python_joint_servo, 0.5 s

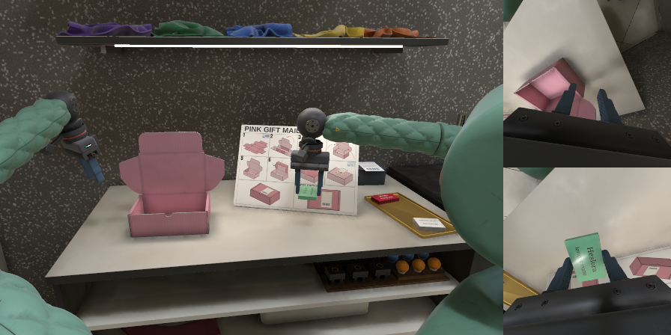R joints 105 50 -92 106 -78 96 -84, 749 -237 114, -1 0 -100, 63 78 0, 54. L joints 104 42 -89 67 106 -92 -38, 969 348 181, 9 -25 -96, 91 42 -2, 40. Torso joints 462. Base. Camera -30 325 505, 86 -41 -32, -43 -90 0
right.servo_j([1.829, 0.868, -1.604, 1.849, -1.368, 1.680, -1.473])
right.gripper.move(0.054)
left.servo_j([1.809, 0.733, -1.552, 1.168, 1.850, -1.598, -0.659])
left.gripper.move(0.040)
torso.move(0.462)
base.move(0.000, 0.000, 0.000)

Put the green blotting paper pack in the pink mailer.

right.servo_j([1.818, 0.597, -1.600, 1.655, -1.363, 1.654, -1.501])
right.gripper.move(0.051)
left.servo_j([1.810, 0.735, -1.552, 1.171, 1.850, -1.598, -0.658])
